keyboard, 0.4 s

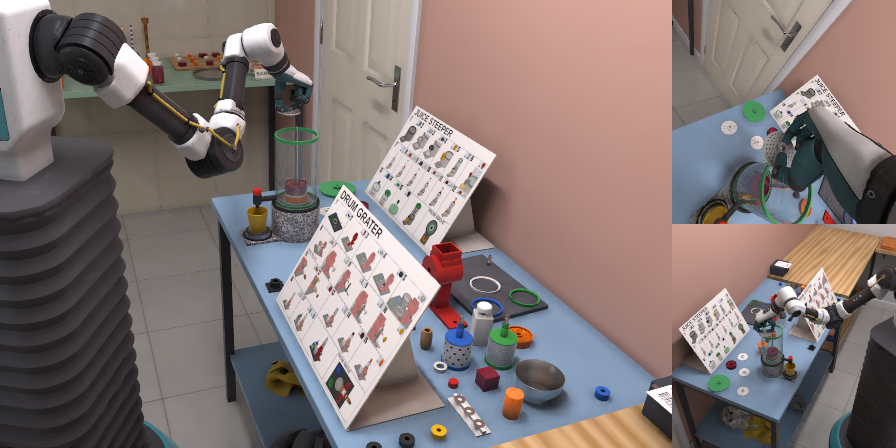R -94 512 1639, 0 100 1, 70 -1 72, 7, tips 18 29 107, 19 57 108, 6 45 63, -11 43 56, -22 42 51. Base. Camera 822, 2 45 89, 100 -4 0

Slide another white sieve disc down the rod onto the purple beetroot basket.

> d32 r23 s55 e4 x7 thumb 0 -1 1
